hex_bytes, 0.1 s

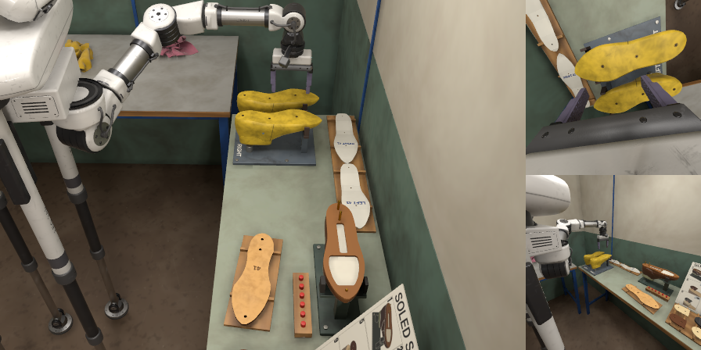R 87 801 1287, 0 100 0, -100 0 9, 93. Base. Camera 1041, 0 67 74, 100 0 0

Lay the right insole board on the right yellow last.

80080080080080080026F968816820
